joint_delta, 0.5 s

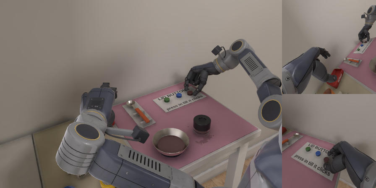R joints -18 35 57 79 17 -79 -20, 585 -218 841, 8 57 -82, 99 -13 0, 18, tips 15 24 125, 15 70 126, 6 43 75, -10 40 66, -21 39 60. L joints -2 24 34 99 59 -87 -64, 541 191 985, 49 -41 -77, -53 56 -64, 72, tips 15 -3 124, 23 -90 125, 6 -91 125, -10 -40 66, -22 -39 59. Torso joints 575. Base. Camera 87 460 1358, 65 -54 -53, -67 -73 -7

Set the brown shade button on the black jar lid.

R500500500500500500500482t500509500i500488500m500500500r500500500l500500500 L500500500500500500500501t500500500i500500500m499501500l500500500 B500500500
